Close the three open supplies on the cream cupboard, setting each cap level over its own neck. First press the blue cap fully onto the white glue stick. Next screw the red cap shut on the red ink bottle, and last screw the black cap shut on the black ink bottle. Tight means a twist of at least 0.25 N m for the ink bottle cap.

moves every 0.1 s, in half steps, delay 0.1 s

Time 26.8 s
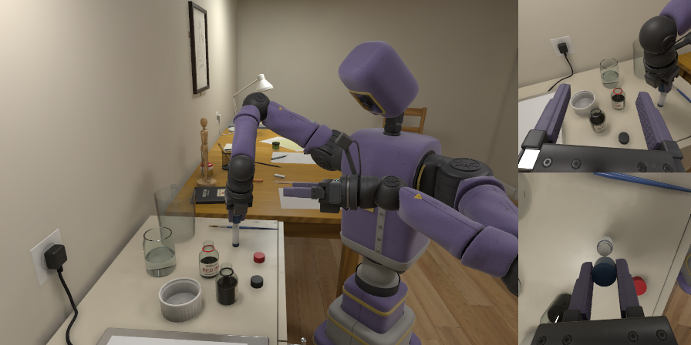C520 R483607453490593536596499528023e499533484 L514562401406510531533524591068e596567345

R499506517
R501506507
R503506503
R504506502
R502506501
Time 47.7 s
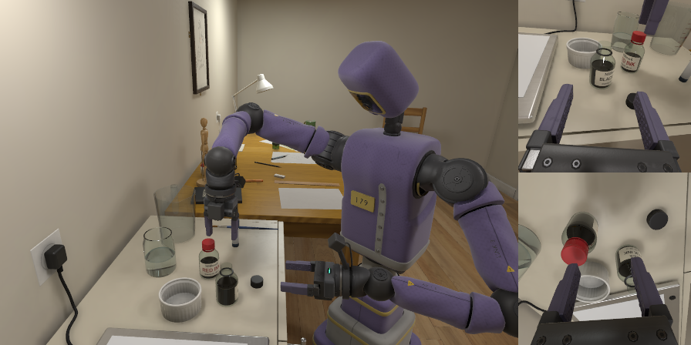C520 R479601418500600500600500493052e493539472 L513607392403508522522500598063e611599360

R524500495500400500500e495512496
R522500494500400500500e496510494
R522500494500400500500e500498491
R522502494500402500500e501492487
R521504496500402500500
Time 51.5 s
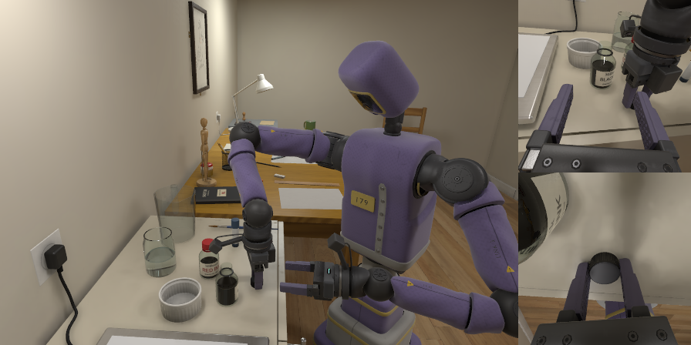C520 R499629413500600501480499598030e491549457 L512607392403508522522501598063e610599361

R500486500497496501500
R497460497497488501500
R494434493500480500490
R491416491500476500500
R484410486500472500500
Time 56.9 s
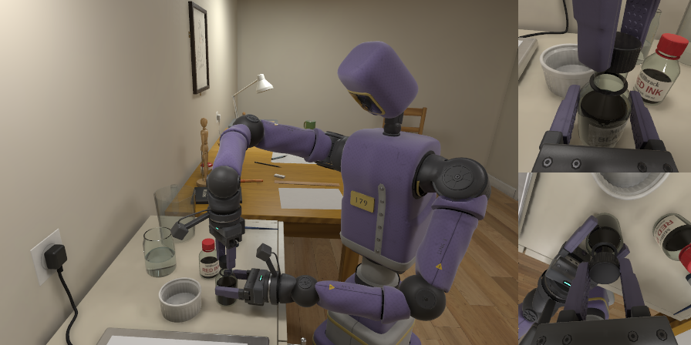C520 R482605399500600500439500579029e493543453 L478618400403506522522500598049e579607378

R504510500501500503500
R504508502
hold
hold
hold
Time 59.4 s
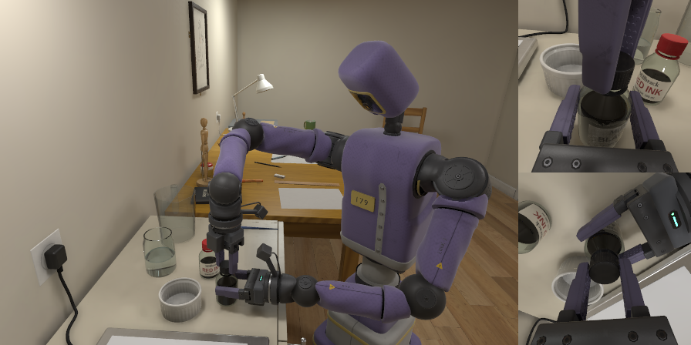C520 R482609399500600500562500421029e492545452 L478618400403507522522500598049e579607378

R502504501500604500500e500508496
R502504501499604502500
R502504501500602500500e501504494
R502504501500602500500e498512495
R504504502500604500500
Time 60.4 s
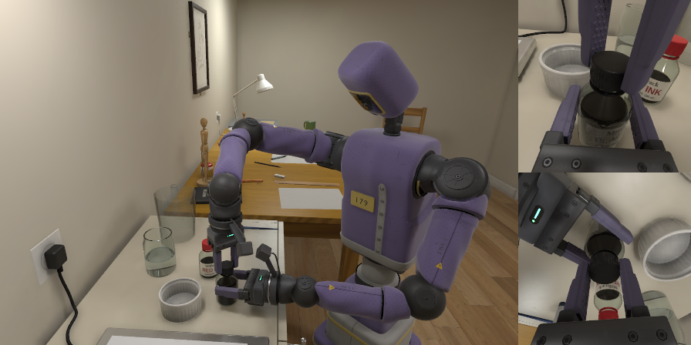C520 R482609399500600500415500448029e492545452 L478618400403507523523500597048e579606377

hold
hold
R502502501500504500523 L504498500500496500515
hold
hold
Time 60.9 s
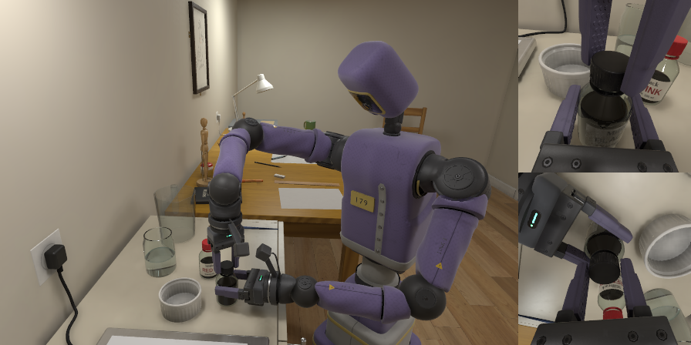C520 R482609399500600500414500450046e492546452 L478618400403507523523500597048e579607377

hold
R504498502
hold
R502482501498500504500 L515492496
R503452499494500508500 L539484491
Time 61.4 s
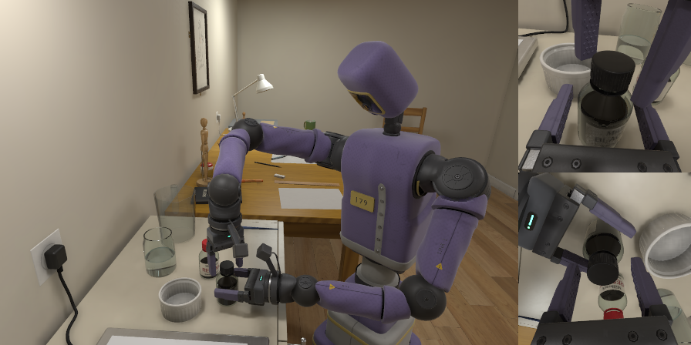C520 R482608399499600499413498450052e493545453 L479618400403507522522500598063e580607377

R505430513488500512500 L563476486
R509424539485500515500e502470571 L577464484
R509434554485500515500 L579454485
R508452552488500512500 L574448485
R507472534494500508500 L561450485
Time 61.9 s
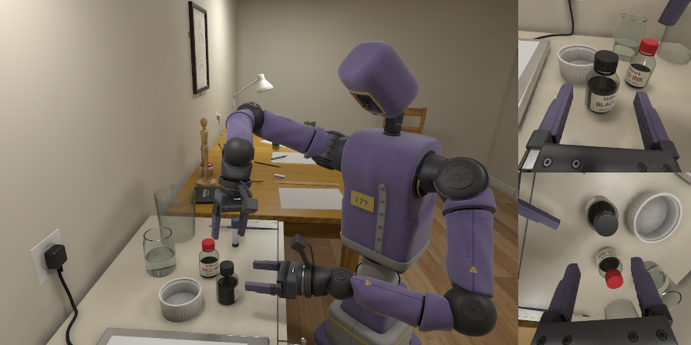C520 R483590408486598486415481452052e494537471 L499607396403507521521500598063e596601362

R505490513 L546460490
L529476493
L514490498
hold
R503498503
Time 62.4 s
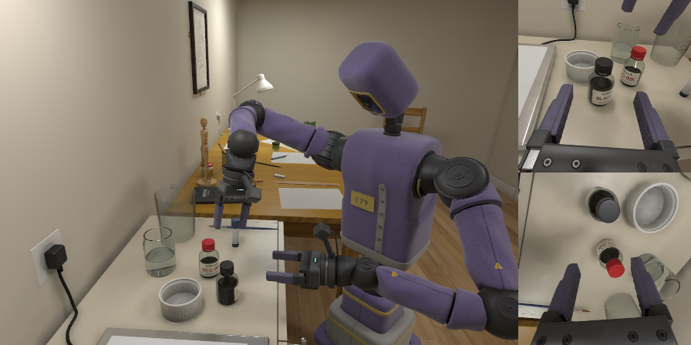C520 R483589410485598486415479452052e494537473 L505602394403507522522500598063e601597358

L502498501
hold
hold
hold
hold
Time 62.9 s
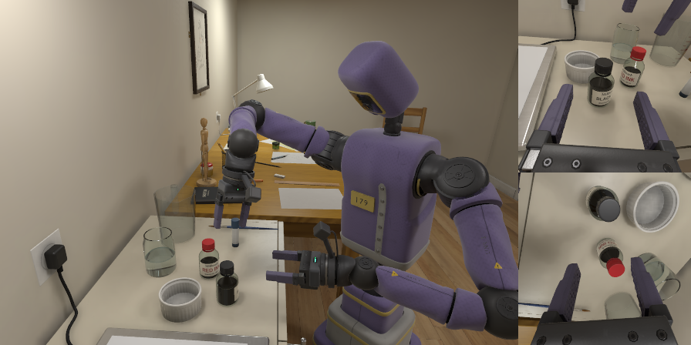C520 R483589410485598486415480452052e494537473 L505602394403507522522500598063e601597358

hold
hold
hold
hold
hold
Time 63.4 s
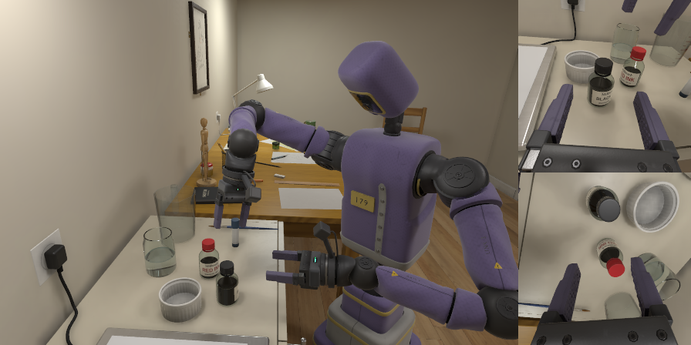C520 R483589410485598486415480452052e494537473 L505602394403507522522500598063e601597358

done
